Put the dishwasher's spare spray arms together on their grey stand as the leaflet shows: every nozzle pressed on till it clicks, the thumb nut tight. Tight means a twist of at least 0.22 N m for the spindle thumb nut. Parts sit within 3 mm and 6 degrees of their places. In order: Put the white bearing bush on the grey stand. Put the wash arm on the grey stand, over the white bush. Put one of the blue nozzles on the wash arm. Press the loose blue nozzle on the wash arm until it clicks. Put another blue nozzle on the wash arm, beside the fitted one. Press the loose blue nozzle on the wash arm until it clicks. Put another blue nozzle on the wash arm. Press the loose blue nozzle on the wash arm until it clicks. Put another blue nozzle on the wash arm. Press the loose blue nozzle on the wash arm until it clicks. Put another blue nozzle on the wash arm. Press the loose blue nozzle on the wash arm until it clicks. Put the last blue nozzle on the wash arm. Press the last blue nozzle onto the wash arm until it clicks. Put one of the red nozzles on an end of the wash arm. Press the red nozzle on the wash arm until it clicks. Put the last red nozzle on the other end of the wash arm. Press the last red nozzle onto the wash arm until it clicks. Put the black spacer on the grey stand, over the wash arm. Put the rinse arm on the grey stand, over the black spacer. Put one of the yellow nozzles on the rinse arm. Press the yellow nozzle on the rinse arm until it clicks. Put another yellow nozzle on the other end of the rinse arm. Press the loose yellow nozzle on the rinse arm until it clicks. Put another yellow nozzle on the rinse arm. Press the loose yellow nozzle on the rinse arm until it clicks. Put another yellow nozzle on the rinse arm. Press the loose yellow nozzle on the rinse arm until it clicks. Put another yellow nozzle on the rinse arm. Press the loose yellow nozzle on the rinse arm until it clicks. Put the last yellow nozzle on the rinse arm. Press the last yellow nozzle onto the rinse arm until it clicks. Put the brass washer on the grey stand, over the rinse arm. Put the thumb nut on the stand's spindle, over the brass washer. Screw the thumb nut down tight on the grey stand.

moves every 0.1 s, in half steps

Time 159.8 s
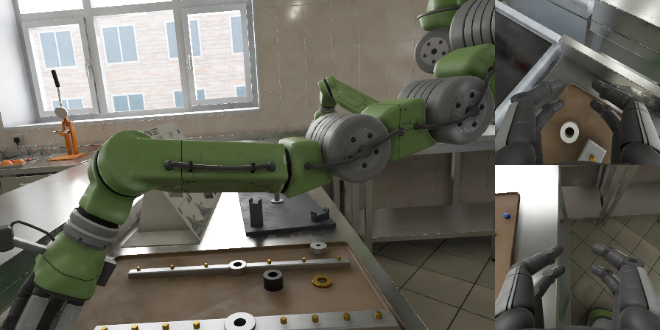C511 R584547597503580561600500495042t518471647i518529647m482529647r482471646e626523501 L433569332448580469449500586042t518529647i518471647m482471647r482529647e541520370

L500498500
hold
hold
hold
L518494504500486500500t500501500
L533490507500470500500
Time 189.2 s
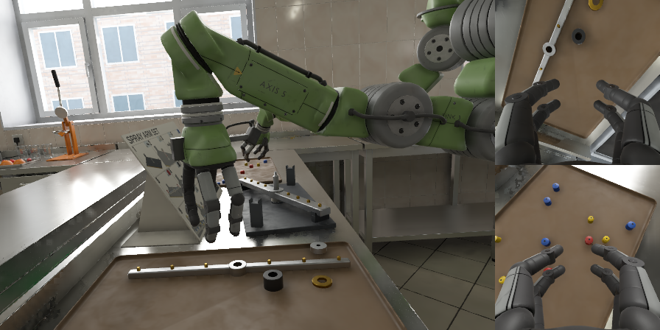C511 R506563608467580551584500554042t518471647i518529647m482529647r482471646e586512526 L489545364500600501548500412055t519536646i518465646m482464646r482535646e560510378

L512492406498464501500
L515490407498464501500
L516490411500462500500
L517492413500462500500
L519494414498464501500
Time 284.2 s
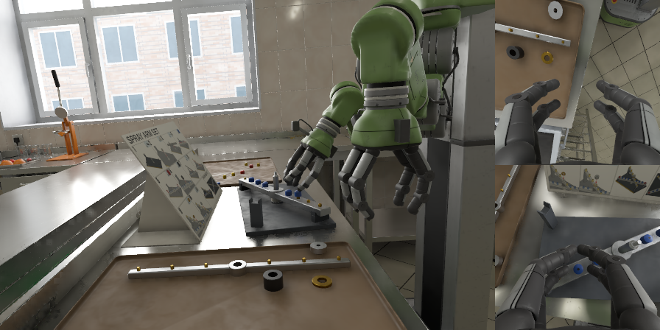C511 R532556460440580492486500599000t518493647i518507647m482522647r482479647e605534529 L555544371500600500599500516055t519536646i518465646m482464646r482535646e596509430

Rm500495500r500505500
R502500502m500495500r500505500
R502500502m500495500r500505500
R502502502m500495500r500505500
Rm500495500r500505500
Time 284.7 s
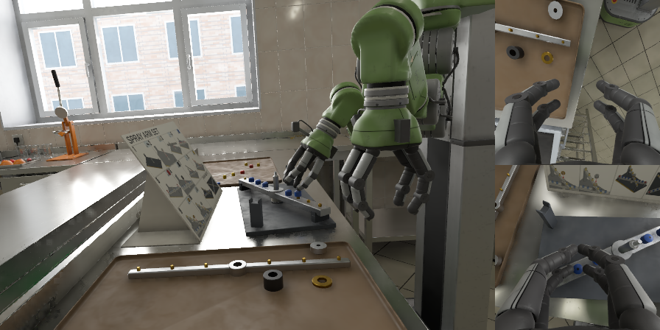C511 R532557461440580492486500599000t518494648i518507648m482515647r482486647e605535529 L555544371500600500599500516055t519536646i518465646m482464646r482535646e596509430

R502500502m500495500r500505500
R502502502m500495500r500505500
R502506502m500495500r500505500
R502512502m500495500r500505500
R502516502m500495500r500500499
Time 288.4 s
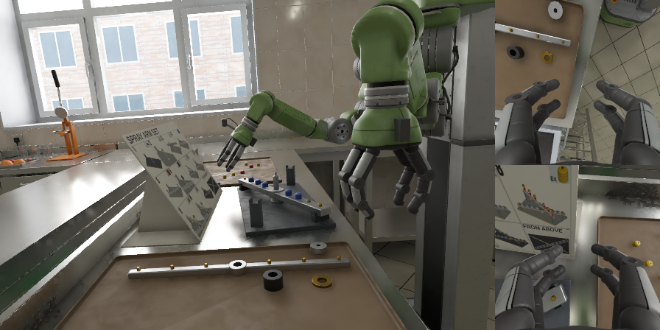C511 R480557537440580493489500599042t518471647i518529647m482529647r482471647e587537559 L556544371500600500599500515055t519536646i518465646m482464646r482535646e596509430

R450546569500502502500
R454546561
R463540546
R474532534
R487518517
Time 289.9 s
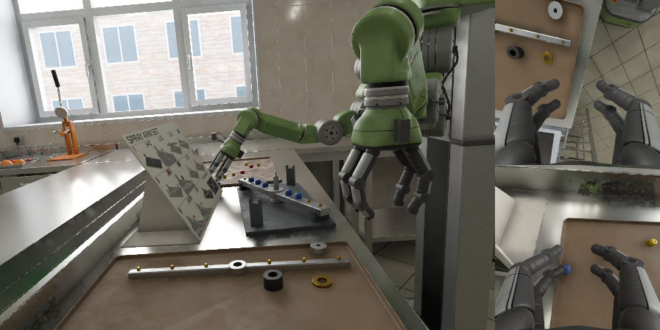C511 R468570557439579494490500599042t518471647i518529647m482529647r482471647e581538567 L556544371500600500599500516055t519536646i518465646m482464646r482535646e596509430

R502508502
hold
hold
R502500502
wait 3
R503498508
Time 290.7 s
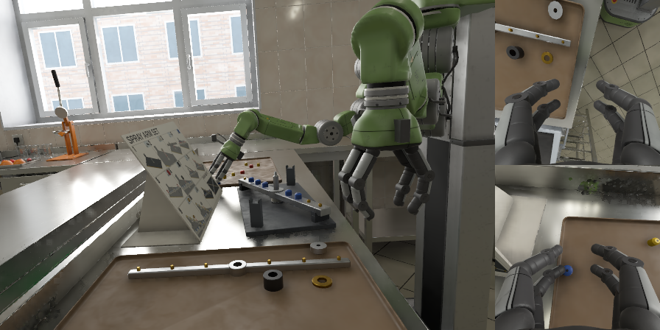C511 R468571557439579494490500599042t518471647i518529647m482529647r482471647e581539567 L556544371500600500599500516055t519536646i518465646m482464646r482535646e596509430

R503498516
R503500518
R503500516
R503498516
R503498516
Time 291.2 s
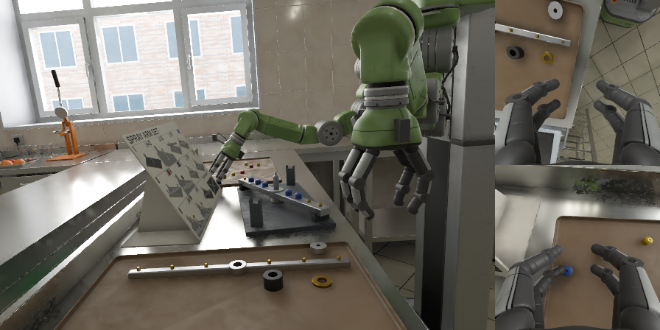C511 R469571561439579494490500599042t518471647i518529647m482529647r482471647e582539568 L556544371500600500599500516055t519536646i518465646m482464646r482535646e596509430

R503498518
R503498518
R503498516
R503498516
R503496510
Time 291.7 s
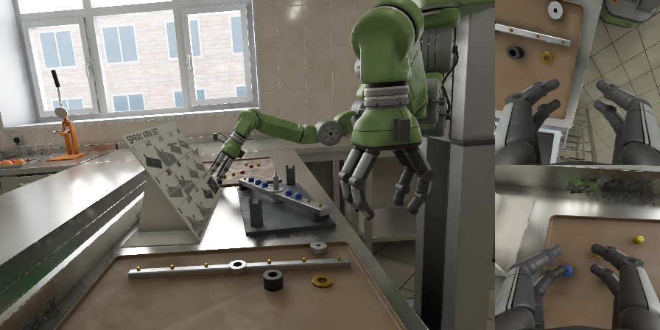C511 R469571565439579494490500599042t518471647i518529647m482529647r482471647e582539570 L556544371500600500599500516055t519536646i518465646m482464646r482535646e596509430

R502492504
R502480494500502500500
R503472484500504500500
R504486474500508500500
R506506470500508500500
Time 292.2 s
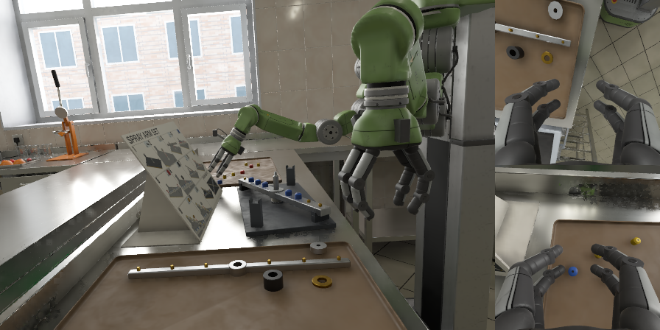C511 R469567562439579496493500600042t518471647i518529647m482529647r482471647e582538568 L556544371500600500599500516055t519536646i518465646m482464646r482535646e596509430

R505508480500506500500
hold
hold
hold
hold
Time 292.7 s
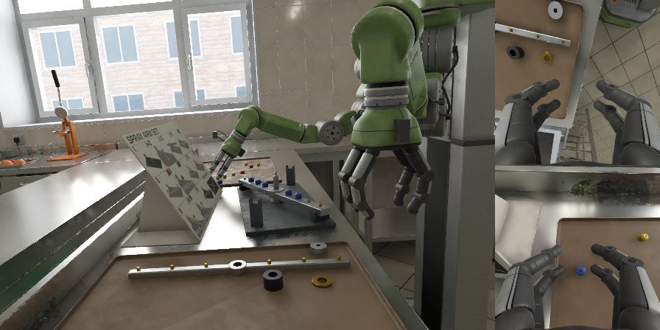C511 R470568559439579498496500600042t518471647i518529647m482529647r482471647e582539567 L555544371500600500599500516055t519536646i518465646m482464646r482535646e596509430

R507508508t500503500i500496500m500497500r500504500
R509518511t500505500i500494500m500495500r500506500
R507522510t500505500m500495500
R502520506t500505500i500494500m500495500r500506500
R502514502t500505500i500494500m500495500r500506500
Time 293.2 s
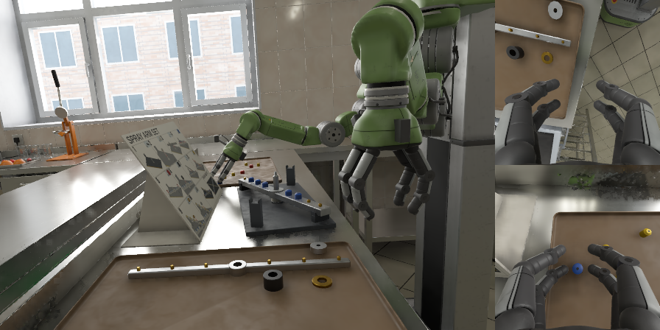C511 R470573560439579497496500600031t518476647i518523647m482524647r482477647e584540568 L556544371500600500599500516055t519536646i518465646m482464646r482535646e596509430

R502508502t500505500i500494500m500495500r500506500
R502504502t500505500i500494500m500495500r500506500
Rt500505500i500494500m500495500r500506500
Rt500505500i500494500m500495500r500506500
Rt500505500i500494500m500495500r500506500
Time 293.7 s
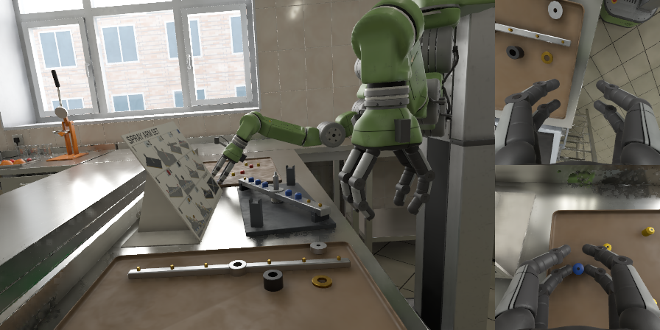C511 R470574560439579497496500600015t518484647i518514647m482518647r482484647e584541568 L556544371500600500599500516055t519536646i518465646m482464646r482535646e596509430

Rt500505500i500494499m500499499r500501499
Rt500505500i500494499m500500499r500501499
Rt500505500i500494500
Rt500505500i500495500
Rt500505500i500496500
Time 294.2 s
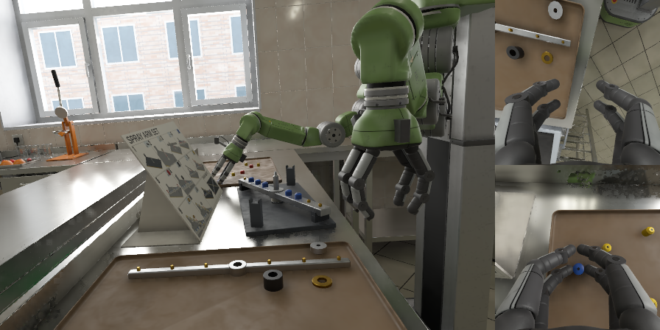C511 R470574560439579497496500600001t518491647i518507647m482518647r482485647e584541568 L555544371500600500599500516055t519536646i518465646m482464646r482535646e596509430

Rt500503500i500499500
R502496502t500503498i500494497m500494498r500507498
R504472500t500502498r500506498
R508442495500498500500
R521422479500492500500m500495499
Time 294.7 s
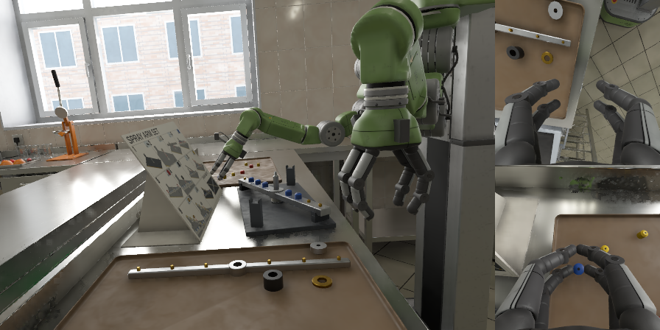C511 R471570560439579497495500600000t518492646i518505646m482517646r482486647e583539567 L555544371500600500599500516055t519536646i518465646m482464646r482535646e596509430

R533418458500486500500
R546426441500480500500
R553440426500478498500
R557454418500476498500
R559462414500474498500
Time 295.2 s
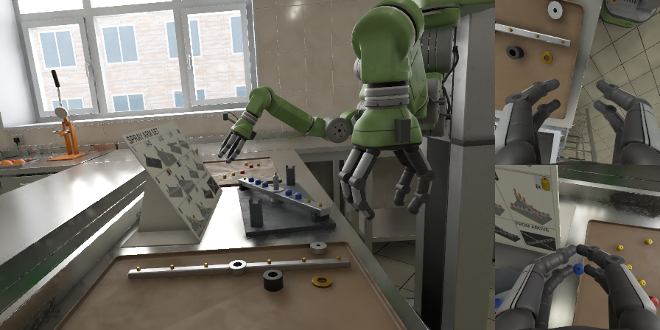C511 R483550542441579487477499597000t518492646i518505646m482517647r482486647e588536563 L556544371500600500599500516055t519536646i518465646m482464646r482535646e596509430

R561468414500472500500
R560474412498472500500
R560480412498472498500
R562484410500472498500
R562488408500472498500
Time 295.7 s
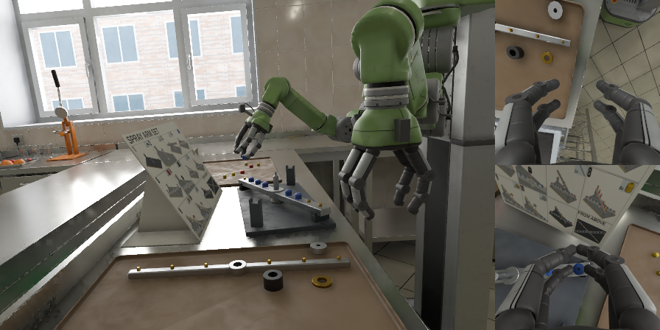C511 R500544518446580473454499589000t518492646i518505646m482517647r482486647e594536558 L556544371500600500599500516055t519536646i518465646m482464646r482535646e596509430

R562490410498472498500
R562494410498472500500
R562496410498472500500
R560498412500472500500
R560502410500472498500
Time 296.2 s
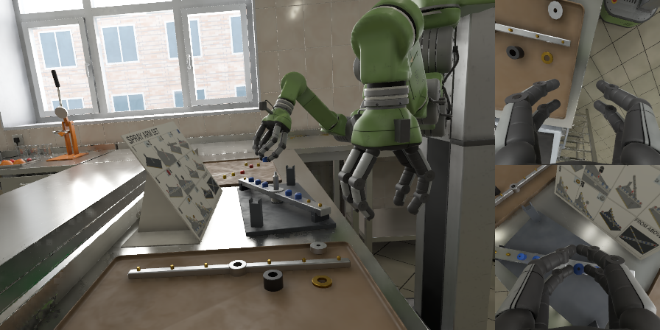C511 R516543492455580460432499574000t518492646i518505646m482517647r482486647e598536552 L556544371500600500599500516055t519536646i518465646m482464646r482535646e596509430

R562506410498472498500
R562510412498472500500t500502499i500496498
R563516414498474500500
R561520414498474500500
R557528418498476500500
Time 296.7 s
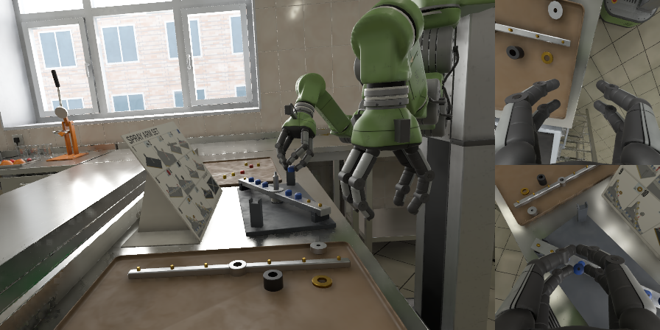C511 R533547467467580450416500555000t518492646i518505646m482517647r482486647e601536545 L556544371500600500599500516055t519536646i518465646m482464646r482535646e596509430

R551536429498478500500
R539542449498484500500
R524542470498490500500
R511526489
hold
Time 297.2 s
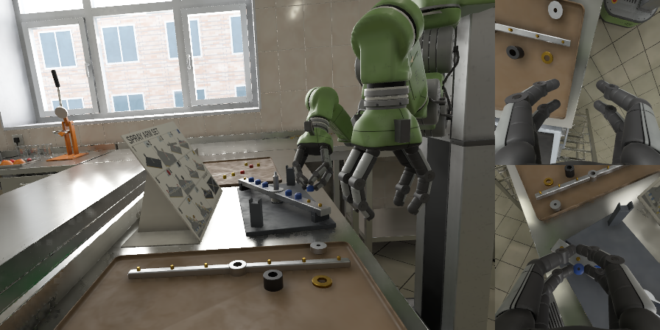C511 R542557454473580446410500544000t518492646i518505646m482517647r482486647e603539542 L555544371500600500599500516055t519536646i518465646m482464646r482535646e596509430

hold
hold
R497502488
R492506476
R493510478
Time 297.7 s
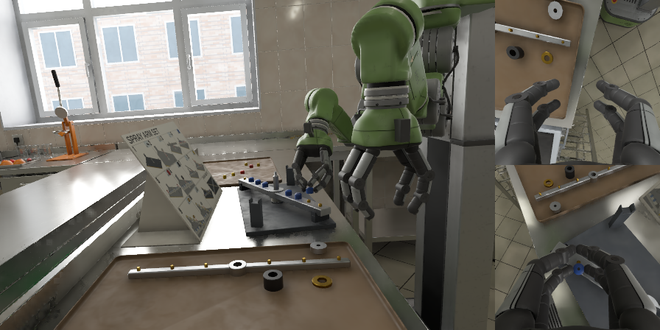C511 R541557451474580445410500544000t518492646i518505646m482517647r482486647e602539540 L556544371500600500599500516055t519536646i518465646m482464646r482535646e596509430

R493512486500500500500t500502499
R498508494
R502508500
R502508502
R502508502
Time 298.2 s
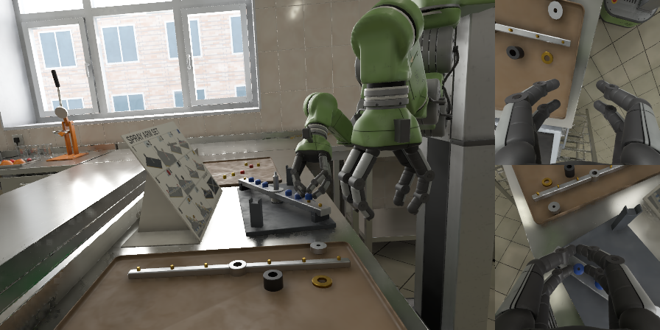C511 R540560449474580446410500544000t518492646i518505646m482517647r482486647e602539539 L555544371500600500599500516055t519536646i518465646m482464646r482535646e596509430

hold
hold
hold
Rm500503499r500497499
hold
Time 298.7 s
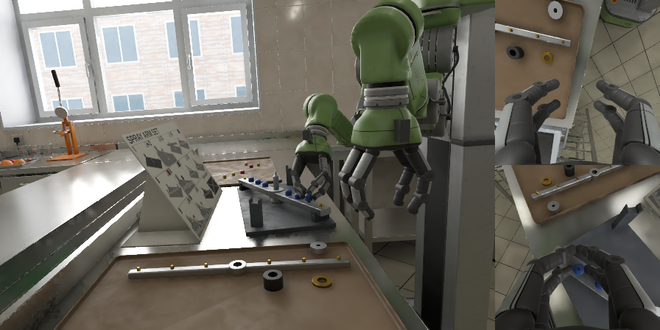C511 R540561449474580446410500544000t518492646i518505646m482518646r482486646e602539539 L555544371500600500599500516055t519536646i518465646m482464646r482535646e596509430

Rt500503499
Rm500504500r500496500
Rm500505501r500495501
Ri500496498m500506501
hold
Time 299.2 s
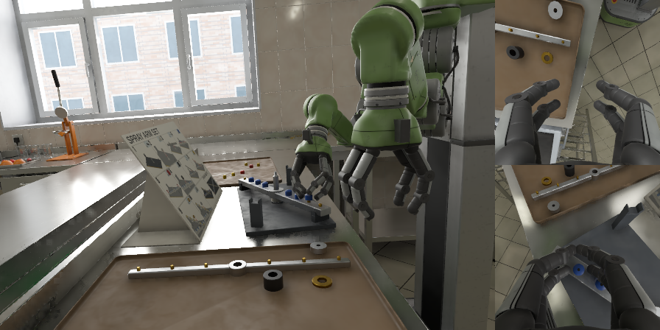C511 R540561449474580446410500544000t518492646i518505646m482524646r482480646e602539539 L556544371500600500599500516055t519536646i518465646m482464646r482535646e596509430

hold
hold
R502478502
R502462502
R502470502
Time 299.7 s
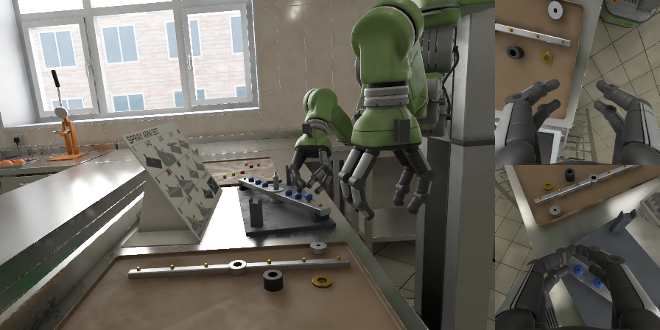C511 R540556449473579445410500544000t518492646i518505646m482526647r482479646e601538539 L555544371500600500599500516055t519536646i518465646m482464646r482535646e596509430

hold
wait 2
R500498504t500504500i500499500m500495500r500504500
hold
R500500504m500495500r500505500
Rt500503500i500498500m500495500r500505500
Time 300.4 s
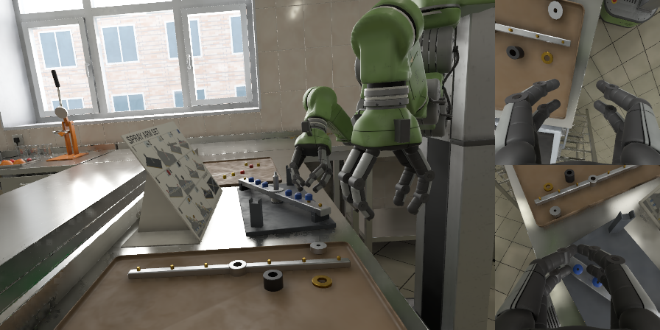C511 R539556449474580446410500544000t518494647i518507647m482522647r482483646e601537538 L555544371500600500599500516055t519536646i518465646m482464646r482535646e596509430

R502500502m500495500r500505500
R502500502m500495500r500505500
R502502502t500502499m500495500r500505500
Rm500495500r500505500
R502500502m500495500r500505500
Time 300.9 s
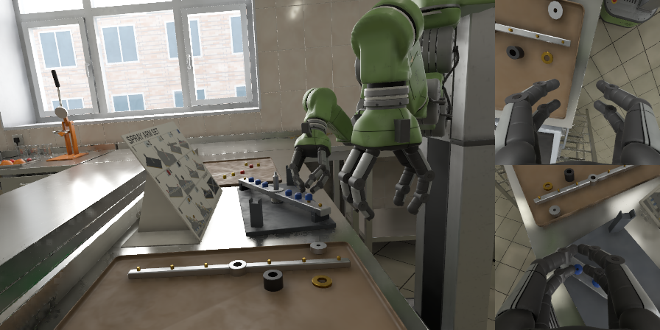C511 R539557449474580446410500544000t518494647i518507648m482515647r482489647e601538539 L556544371500600500599500516055t519536646i518465646m482464646r482535646e596509430

R502502502m500495500r500505500
R502508502m500495500r500505500
R502512504m500495500r500501500
R502516504m500495500r500499500
R500520504m500495500
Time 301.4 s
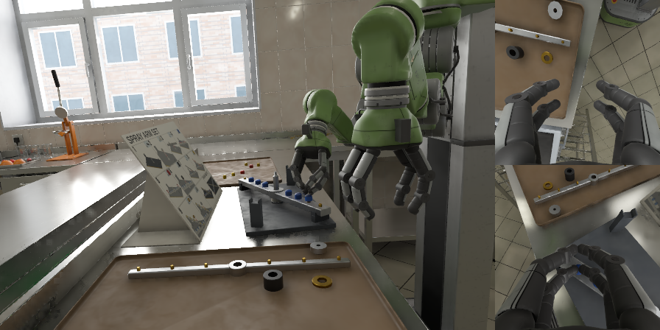C511 R539558449473579445410500543000t518494647i518507648m482509647r482493646e601538539 L556544371500600500599500516055t519536646i518465646m482464646r482535646e596509430

R500524504t500505498i500493497m500496498r500505498
R502526504i500492497m500496498r500507498
R504528504
R502526504i500492497m500496498
R502528506
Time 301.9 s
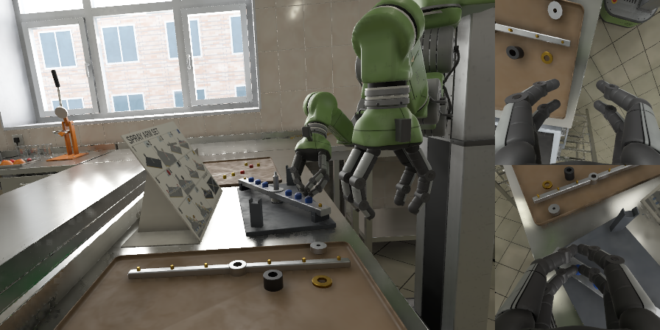C511 R539559449473579445410500543000t518495647i518507648m482508646r482493646e601539539 L556544371500600500599500516055t519536646i518465646m482464646r482535646e596509430

hold
Rt500504498i500493497
hold
R502524506t500503498i500494497r500506498
R500508504t500498499i500500498m500500499r500500499
R498490504t500487499i500512499m500509500r500490500
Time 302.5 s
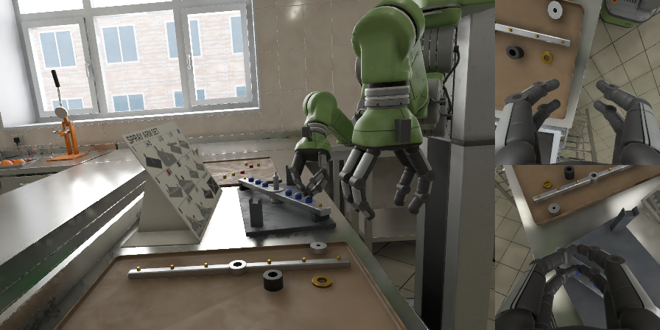C511 R539559449474580445410500543000t518493647i518507647m482509646r482492646e601539539 L556545371500600500599500516055t519536646i518465646m482464646r482535646e596509430

R488470499t500481500i500519500m500516501r500483501
R476448496500502500500t500483500i500518501m500516501r500483501
R456444503500508500500
R435444518500516500500i500505500r500495500
R429452543500522500500
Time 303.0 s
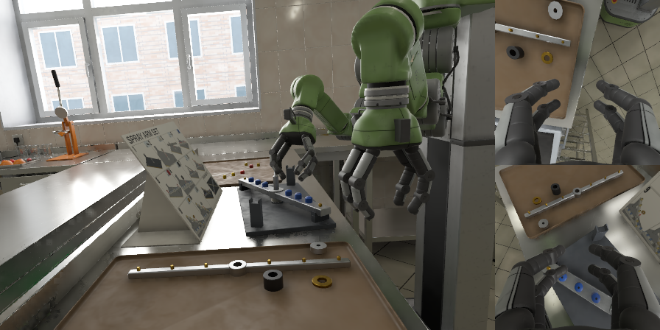C511 R527546451470580448414500551035t518474646i518525647m482525647r482475647e594531535 L556544371500600500599500516055t519536646i518465646m482464646r482535646e596509430

R432462565500528500500t500501500i500500499
R441472582500532502500
R450478589500532502500
R458484595500532500500
R460488597500532500500
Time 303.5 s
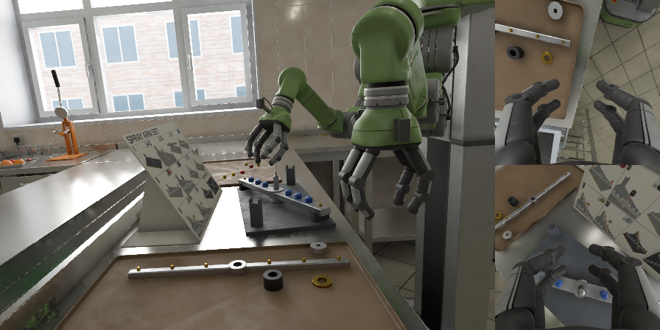C511 R511540474456579458432501573034t518475646i518525646m482525647r482475647e591530541 L556544371500600500599500516055t519536646i518465646m482464646r482535646e596509430

R462492597502532500500
R466494600502532500500
R469496602502532500500
R471498602502532500500
R475500602502532500500
